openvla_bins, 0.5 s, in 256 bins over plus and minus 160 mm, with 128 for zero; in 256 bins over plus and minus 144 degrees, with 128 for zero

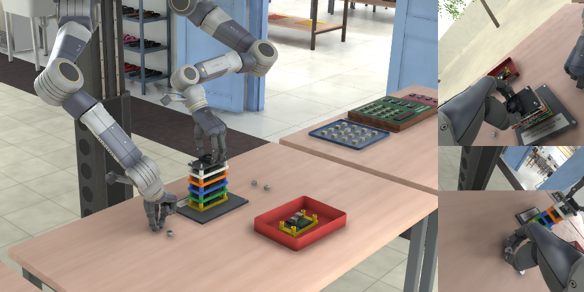R -173 218 1811, -1 93 37, 27 -35 90, 8, tips 16 35 124, 23 59 125, 6 58 125, -10 40 62, -21 40 56. L -30 29 1901, -1 93 37, -73 -26 63, 35, tips 16 -22 124, 24 -71 125, 6 -72 125, -10 -43 56, -22 -42 51. Base. Camera 1686, 1 -93 -37

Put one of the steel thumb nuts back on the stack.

131 90 117 128 128 128 0 128 128 128 128 127 127 128 128 128 128 128 125 128 129 125 128 128 128 128 128 128 53 128 128 128 128 128 128 128 128 128 128 128 128 128 128 128 128 128 128
